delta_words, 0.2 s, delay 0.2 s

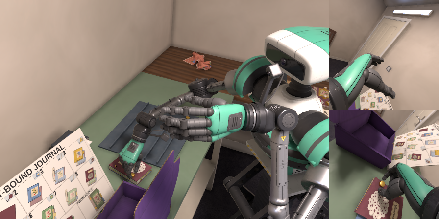R -71 934 918, -1 100 1, -52 0 -85, 15, tips 15 26 124, 15 67 125, 7 44 67, -10 41 59, -22 40 53. L 51 369 564, -89 11 44, 45 22 86, 96, tips 15 12 123, 21 -106 124, 4 -106 125, -13 -107 122, -28 -104 102. Base. Camera 979, 3 56 83, 100 -6 0

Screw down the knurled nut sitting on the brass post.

R left 2 up 1 away 2 ccw 46 open 1t500500500i500500500m500498506r500499505l500499504 L left 1 B500500500
